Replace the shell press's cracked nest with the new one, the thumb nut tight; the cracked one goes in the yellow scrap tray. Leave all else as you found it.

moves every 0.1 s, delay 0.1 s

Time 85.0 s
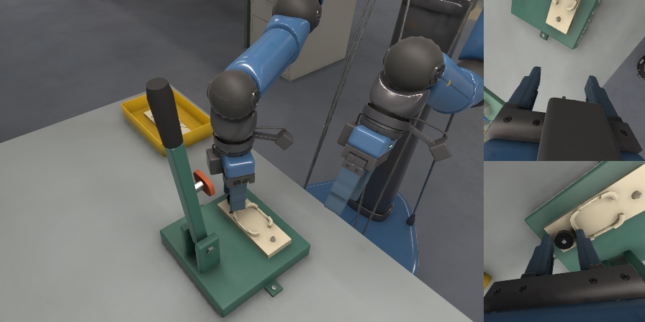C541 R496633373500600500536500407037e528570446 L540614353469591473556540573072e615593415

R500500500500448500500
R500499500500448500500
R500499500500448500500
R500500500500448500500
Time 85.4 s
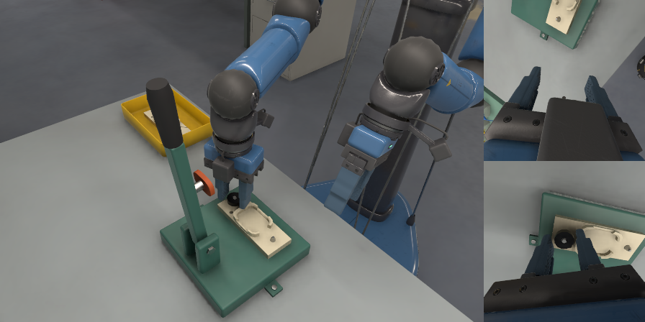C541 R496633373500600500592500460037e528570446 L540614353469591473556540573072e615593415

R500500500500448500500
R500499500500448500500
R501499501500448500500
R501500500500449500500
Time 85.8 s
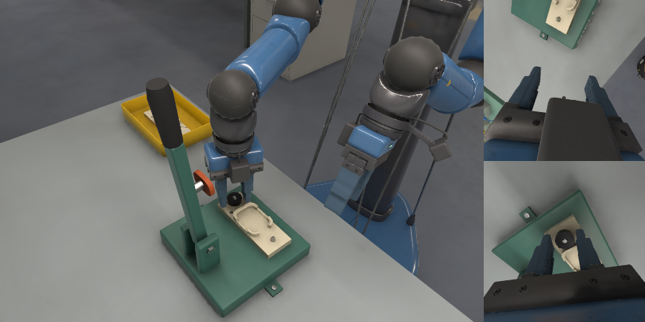C541 R496633373500600500589500546037e528570446 L540614353469591473556540573072e615593415

R500500500500449500500
R500499500500448500500
R500500500500448500500
R500500500500448500500
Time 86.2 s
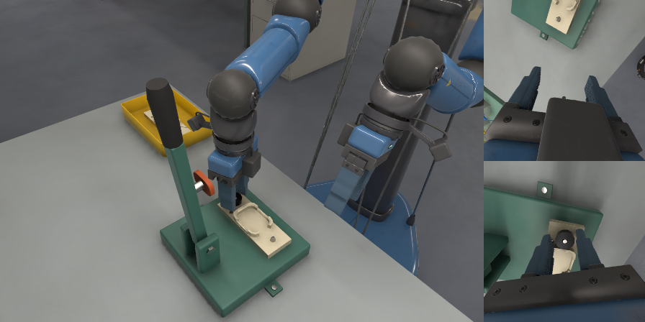C541 R496633373500600500540500592037e528570446 L540614353469591473556540573072e615593415

R500500500500448500500
R500499501500448500500
R500499501500448500500
R500500500500460500500
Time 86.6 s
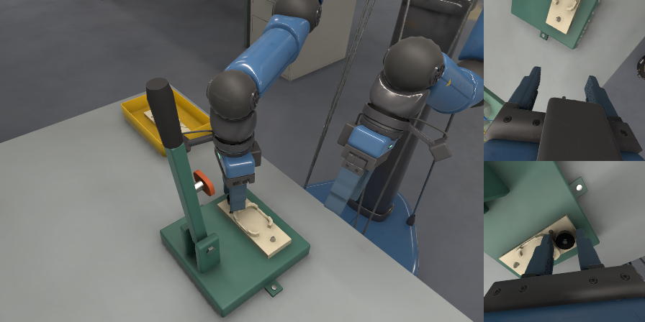C541 R496633373500600500463500593037e528570446 L540614353469591473556540573072e615593415

R500500500500481500500
R500500500499495500500
hold
hold
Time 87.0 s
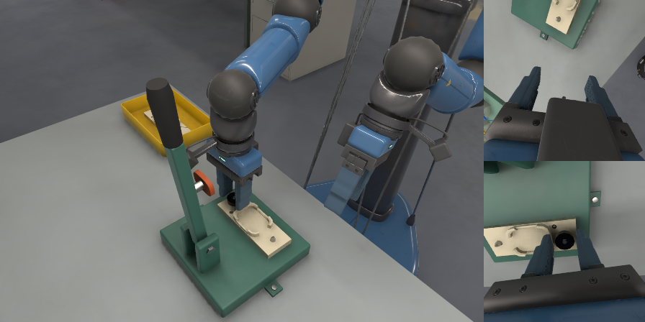C541 R496633373500600500432500573037e528570446 L540614353469591473556540573072e615593415

R500499500500500500463
hold
hold
hold
hold
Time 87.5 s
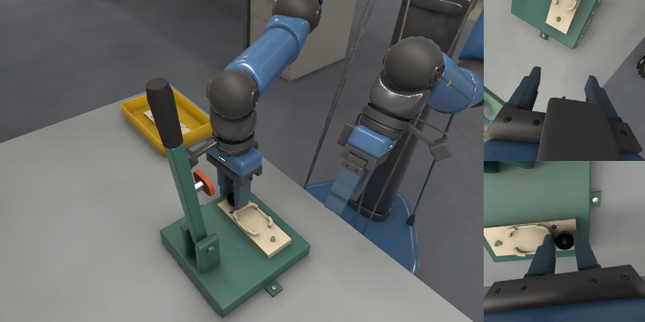C541 R496633373500600500432500573027e528570446 L540614353469591473556540573072e615593415

hold
R501500500500512500500
R501500500500533500500
R501500500500547500500
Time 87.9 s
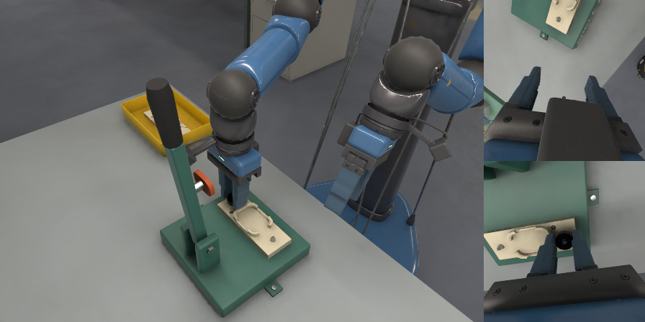C541 R496633373500600500443500582027e528570446 L540613353469591473556540573072e615593415

R501500500500551500500
R501500500500552500500
R501500500500552500500
R501500500500552500500
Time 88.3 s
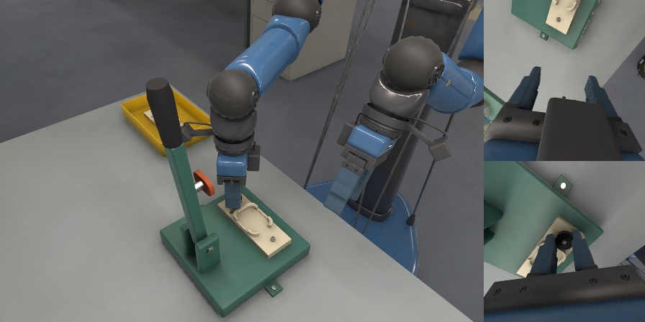C541 R496633373500600500517500599027e528571446 L540613353469591473556540573072e615593415

R501500499500552500500
R501500499500552500500
R501500499500552500500
R500500499500552499500
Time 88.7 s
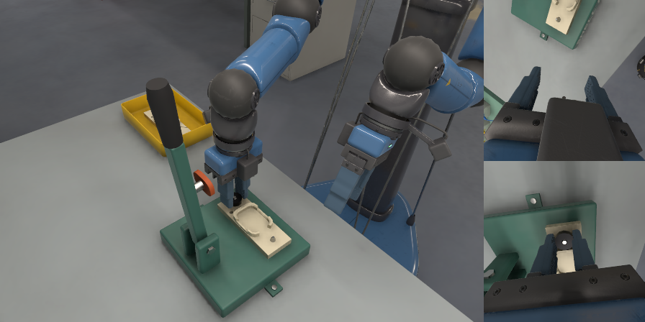C541 R496633373500600500582500558027e528571446 L540613353469591473556540573072e615593415

R500500499500552499500
R500500499500552500500
R500500498500552500500
R500500498500552500500
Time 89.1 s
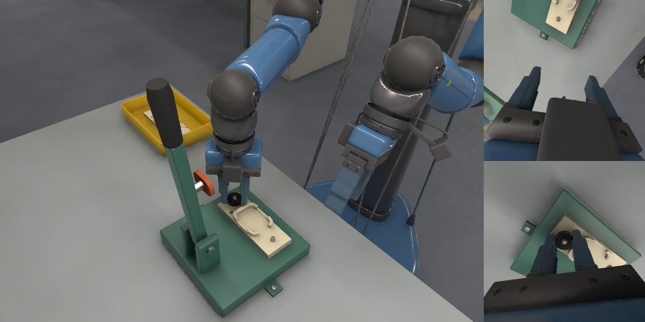C541 R496633373500600500599500484027e528571446 L540613353469591473556540573072e615593415

R500500498500552500500
R500500498499552500500
R499500499499552500500
R499500499500552500500
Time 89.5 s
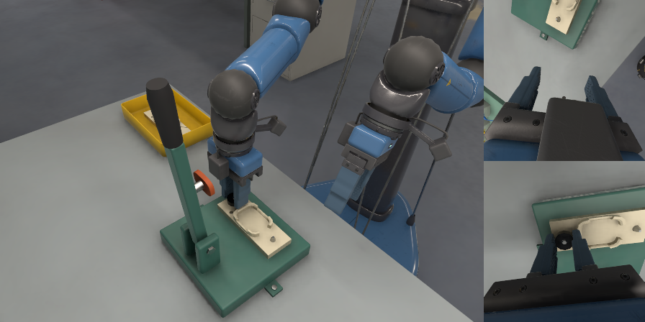C541 R497633373500600500558500419027e528570446 L540613353469591473556540573072e615593415

R499500499500552500500
R499500499500552501500
R499500499500552501500
R499500499500552500500
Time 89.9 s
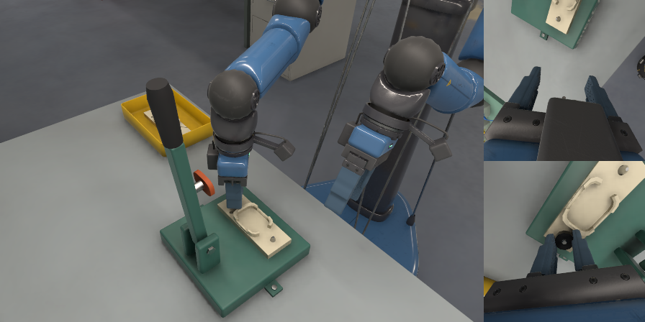C541 R497633373500600500484500401027e528570446 L540613353469591473556540573072e615593415

R499500500500552500500
R499500500500552501500
R499500500500552501500
R499500500500552500500
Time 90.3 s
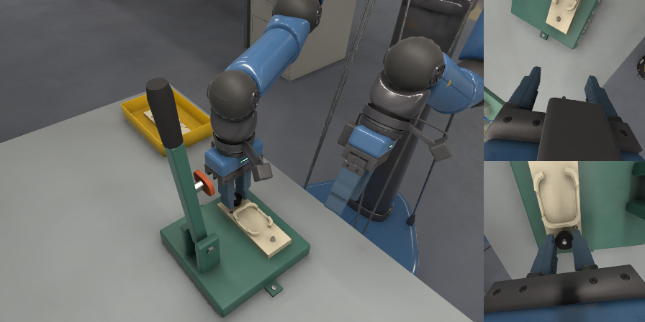C541 R496633373500600500419500442027e528570446 L540614353469591473556540573072e615593415

R499500500500552500500
R500500500500540500500
R500500500500520500500
hold
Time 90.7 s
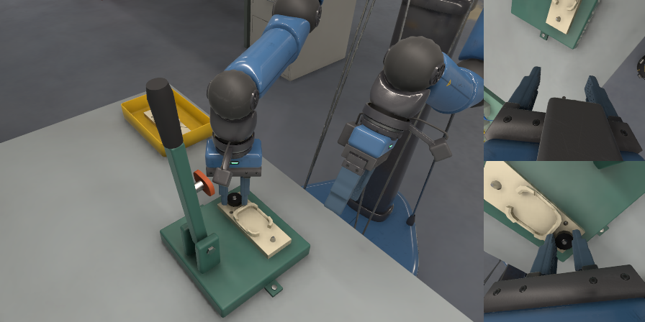C541 R496633373500600500400500503027e528570446 L540613353469591473556540573072e615593415

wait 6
R500501500500500500510
hold
hold
hold
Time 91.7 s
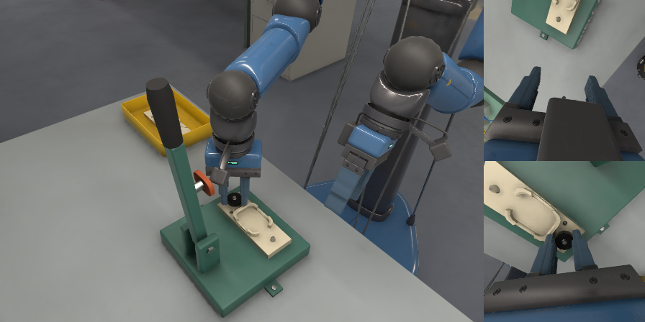C541 R496633373500600500400500505027e528570446 L540613353469591473556540573072e615593415

hold
hold
R500499501500488500500
R500499501500467500500
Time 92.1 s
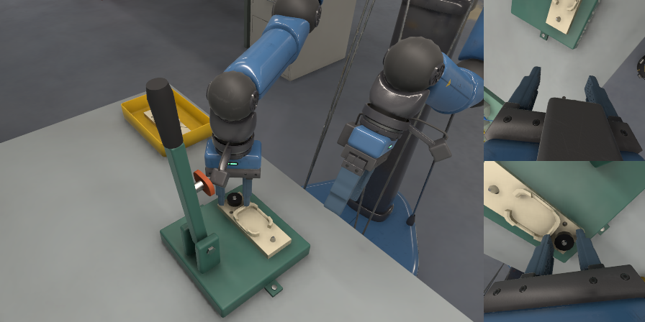C541 R496634373500600500400500502037e528570446 L540614353469591473556540573072e615593415

R500499500500453500500
R500499500500449500500
R500500500500448500500
R500500500500448500500
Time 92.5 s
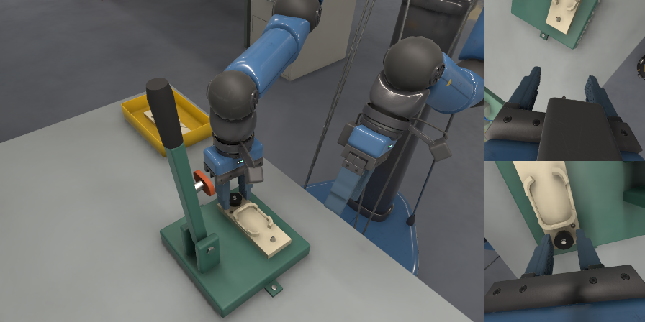C541 R496634373500600500421500438037e528570446 L540613353469591473556540573072e615593415

R500499500500448500500
R501499500500448500500
R501500500500448500500
R500500500500448500500
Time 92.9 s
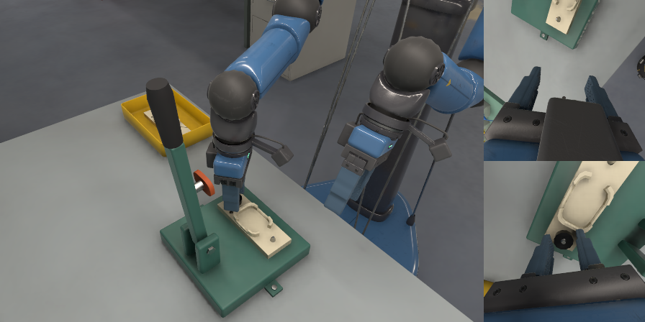C541 R496634373500600500489500401037e528570446 L540613353469591473556540573072e615593415

R500500501500448500500
R500500501500448500500
R500499500500448500500
R500499500500449500500
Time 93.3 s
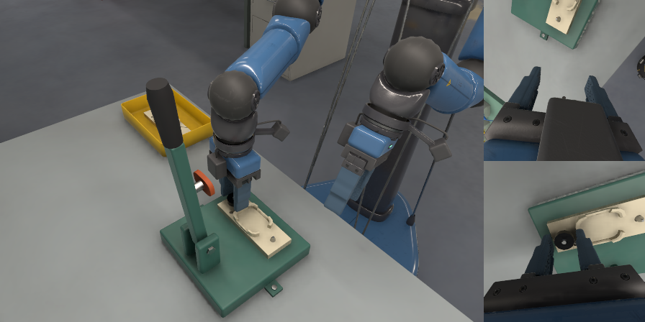C541 R496634373500600500562500422037e528570446 L540614353469591473556540573072e615593415

R500499500500448500500
R500500500500448500500
R500500500500448500500
R500499500500448500500
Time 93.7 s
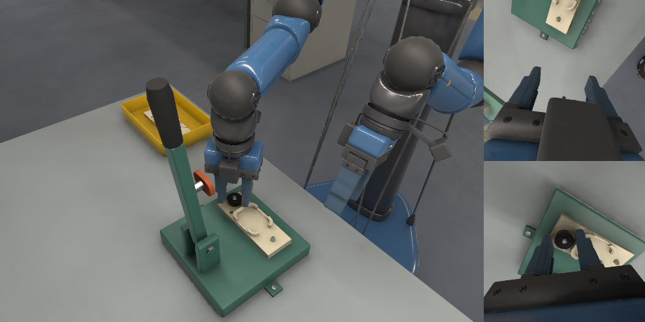C541 R496634373500600500599500489037e528570446 L540614353469591473556540573072e615593415

R500499500500449500500
R500499500500448500500
R500500500500448500500
R500500500500448500500
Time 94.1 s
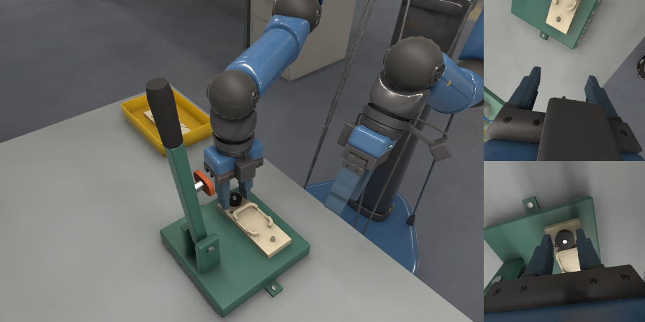C541 R496633373500600500578500562037e528570446 L540613353469591473556540573072e615593415

R500500500500448500500
R500499500500448500500
R500499501500460500500
R501500501500481500500
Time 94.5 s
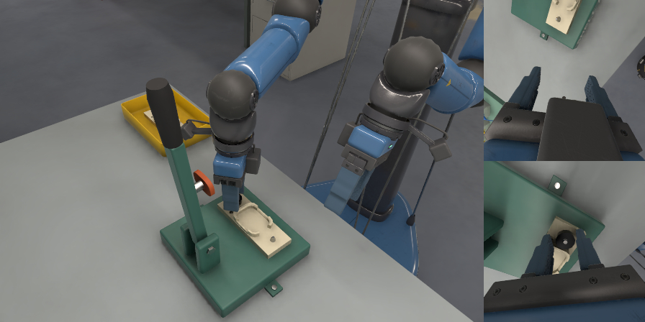C541 R496633373500600500513500599037e528570446 L540614353469591473556540573072e615593415

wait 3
R500499500500500500463
hold
hold
R500500500
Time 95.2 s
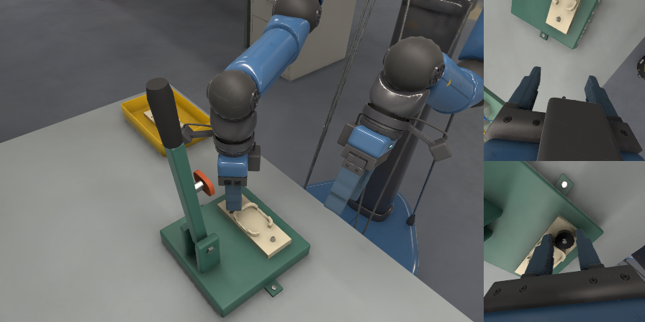C541 R496633373500600500504500600036e528570446 L540614353469591473556540573072e615593415

hold
hold
R500500499500512500500
R500500499500533500500
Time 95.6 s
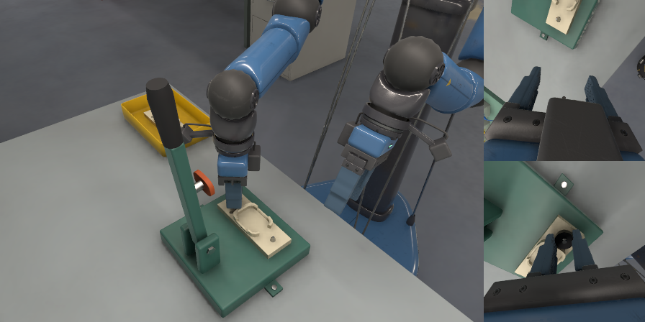C541 R496633373500600500504500600027e528570446 L540613353469591473556540573072e615593415

R500500500500547501500
R500500500500551501500
R500500500500552500500
R500500499500552500500
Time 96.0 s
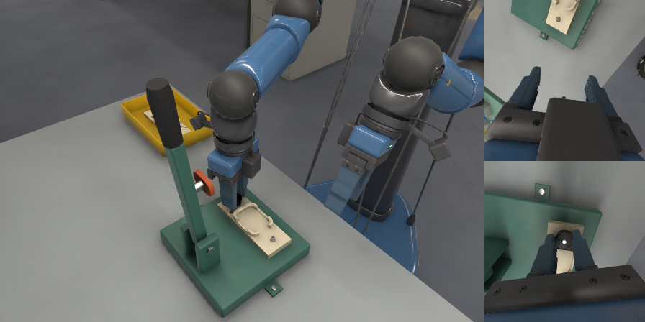C541 R496633373500600500561500579027e528570446 L540613353469591473556540573072e615593415

R500500499500552500500
R500500499500552500500
R500500499500552500500
R500500500500552500500
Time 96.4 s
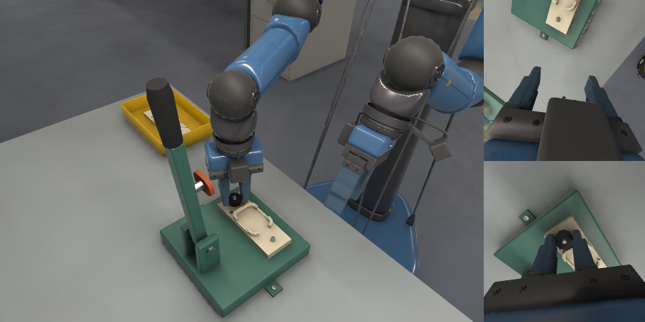C541 R496633373500600500599500513027e528570446 L540613353469591473556540573072e615593415

R500500500500552500500
R500500500500552500500
R500500499500552500500
R500500499500552500500
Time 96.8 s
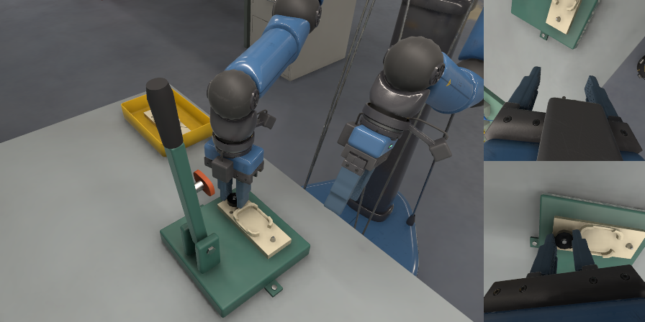C541 R496633373500600500579500439027e528570446 L540613353469591473556540573072e615593415

R500500499500552500500
R500500499500552500500
R500500499500552500500
R500500500500552500500
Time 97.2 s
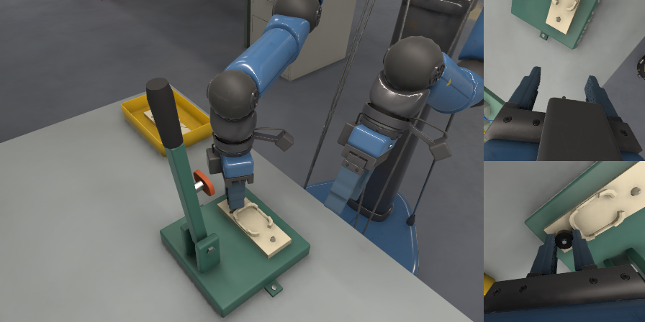C541 R496634373500600500513500401027e528570446 L540613353469591473556540573072e615593415

R500500500500552500500
R500500499500552500500
R500500499500552500500
R500500499500552500500
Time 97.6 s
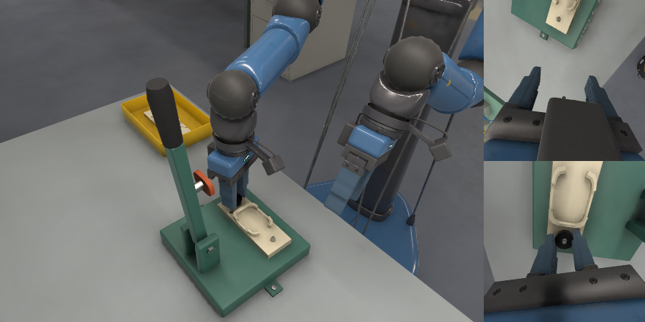C541 R496634373500600500439500421027e528571446 L540613353469591473556540573072e615593415

R500500499500552500500
R500500499500552500500
R500500499500540500500
R500500499500519500500
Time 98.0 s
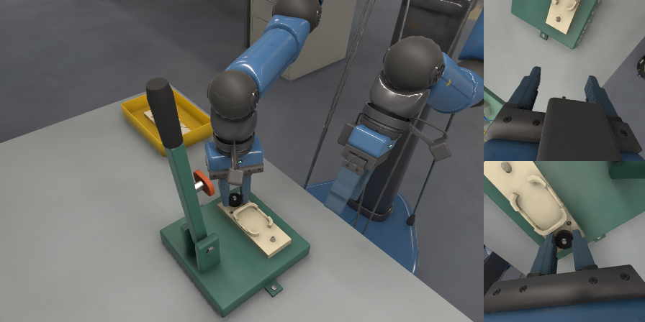C541 R496634373500600500401500487027e528571446 L540613353469591473556540573072e615593415

hold
hold
R500500499500500500510
hold
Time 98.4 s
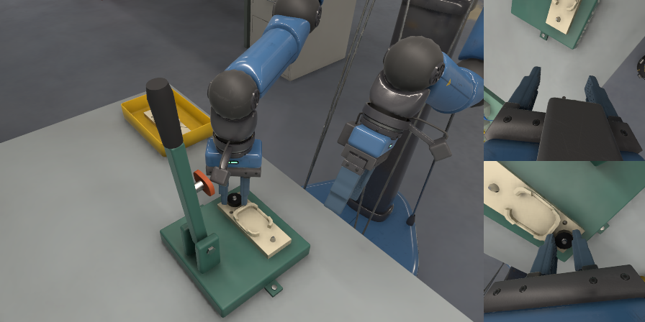C541 R496634373500600500400500505027e528571446 L540613353469591473556540573072e615593415

hold
R500500500
R500500501500496500500
R500499501500478500500
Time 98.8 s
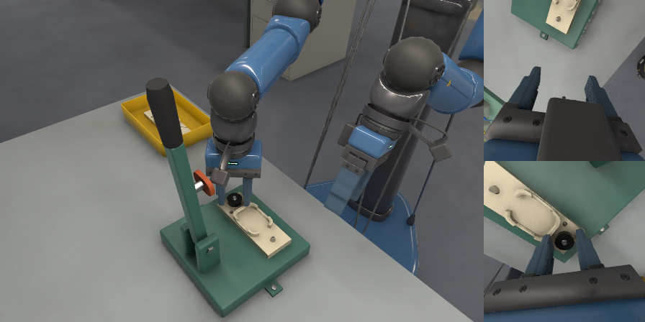C541 R496634373500600500400500504037e528570446 L540614353469591473556540573072e615593415

R500499501500459500500
R500499500500450500500
R500500500500448500500
R500500500500448500500
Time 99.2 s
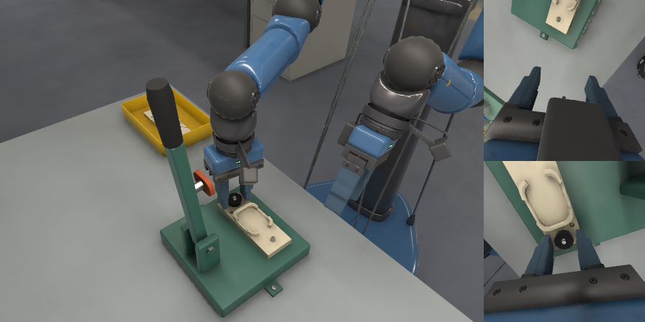C541 R496634373500600500416500446037e528570446 L540613353469591473556540573072e615593415

R500500500500448500500
R501500500500448500500
R501499500500448500500
R500499501500448500500
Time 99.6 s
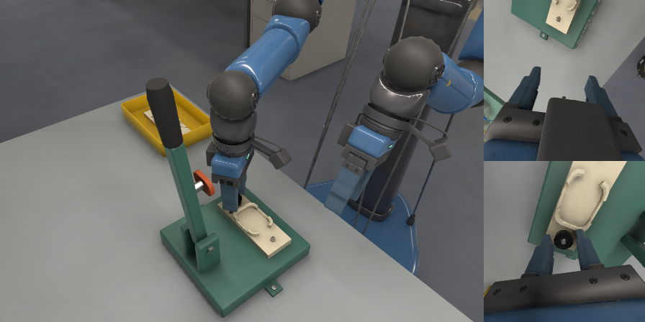C541 R496634373500600500479500402037e528570446 L540613353469591473556540573072e615593415

R500500500500448500500
R500500500500448500500
R500499500500448500500
R500500501500449500500
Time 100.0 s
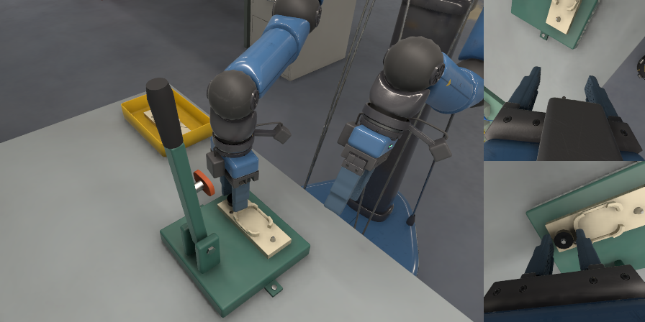C541 R496634373500600500554500416037e528570446 L540614353469591473556540573072e615593415

R500500500500449500500
R500500500500448500500
R500499500500448500500
R500500500500448500500
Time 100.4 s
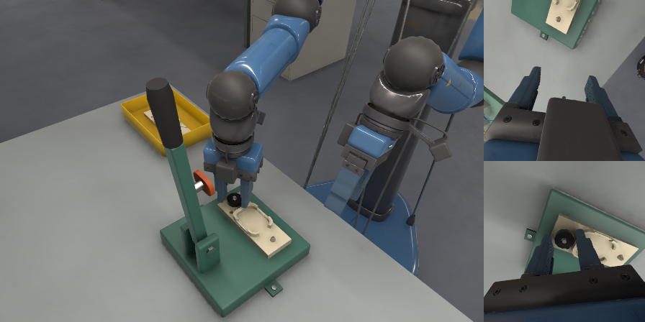C541 R496634373500600500598500479037e528570446 L540613353469591473556540573072e615593415

R500499500500448500500
R500499501500448500500
R500500500500448500500
R500500500500448500500
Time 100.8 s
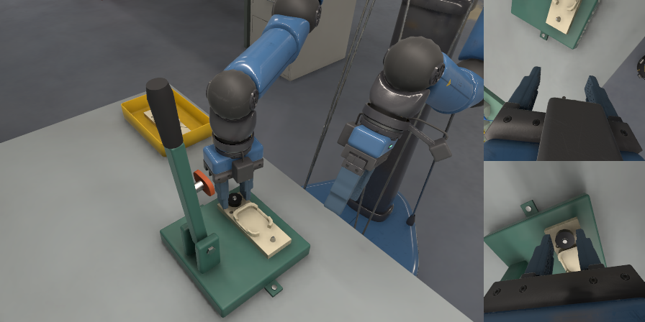C541 R496633373500600500584499554037e528570446 L540614353469591473556540573072e615593415

R501499500499449500500
R501500501499448500500
R500500500500451500500
R500499500500470500500
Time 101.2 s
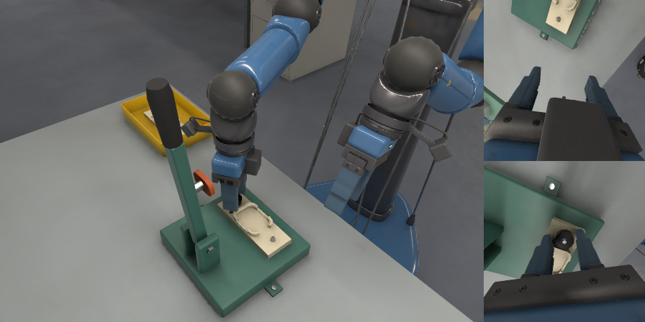C541 R496634373500600500521500598037e528571446 L540614353469591473556540573072e615593415

R500499500500490500500
hold
hold
R500500500500500500463
hold
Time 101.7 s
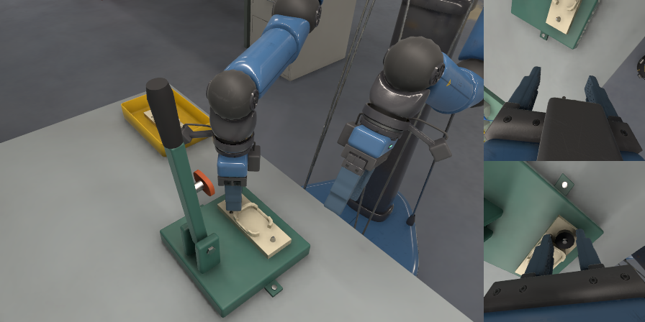C541 R496633373500600500504500600037e528570446 L540614353469591473556540573072e615593415

hold
hold
R500499499500504501500
R500500499500523501500
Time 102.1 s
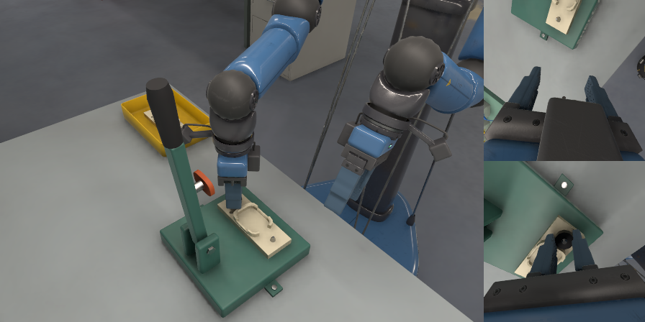C541 R496634373500600500504500600027e528570446 L540613353469591473556540573072e615593415

R500500499499543500500
R500500499499552500500
R500500499500554500500
R500500499500554500500
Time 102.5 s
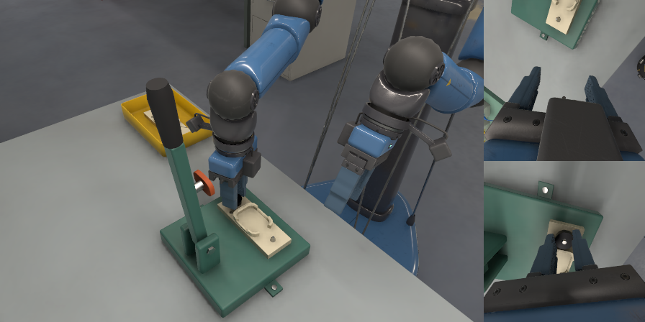C541 R496634373500600500563500578027e528570446 L540613353469591473556540573072e615593415

R500500499500553500500
R500500499500554500500
R500500499500554500500
R500500499500553501500
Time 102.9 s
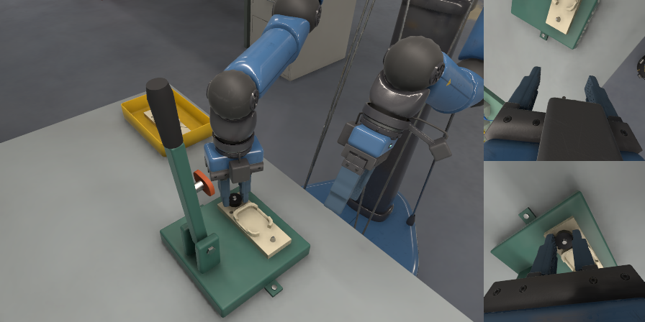C541 R496634373500600500598500518027e528570446 L540613353469591473556540573072e615593415

R500500499500554501500
R500500499500554500500
R500500499500554500500
R500500499500554500500
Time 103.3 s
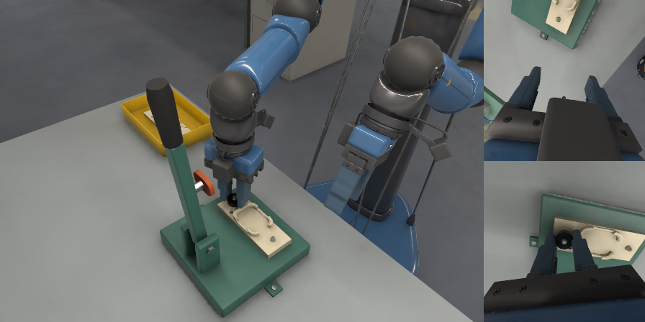C541 R496634373500600500575500434027e528570446 L540613353469591473556540573072e615593415

R500500499500554501500
R500500499500554501500
R500499499500554500500
R499499499500553500500
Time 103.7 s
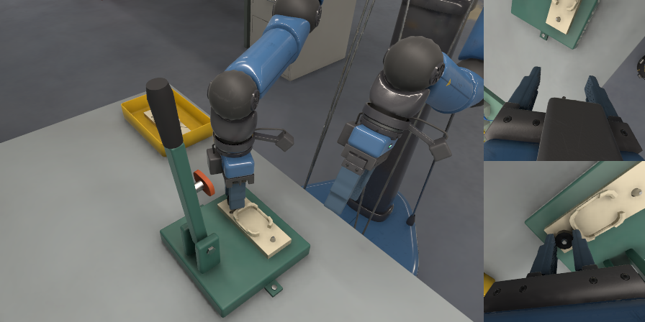C541 R496634373500600500503500400027e528570446 L540613353469591473556540573072e615593415

R499499499500551500500
R500500499500540500500
R500500500500528500500
R500500500500522500500
